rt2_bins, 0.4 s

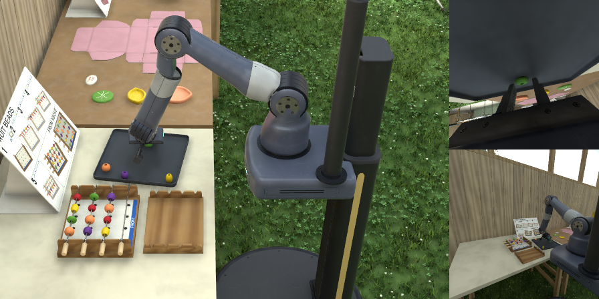R 491 -215 26, 1 -70 -71, 100 2 0, 36. Base. Camera 316 1633 1376, -4 -80 -60, -100 3 2

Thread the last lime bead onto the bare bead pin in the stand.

0 128 128 125 128 128 128 255 128 128 128
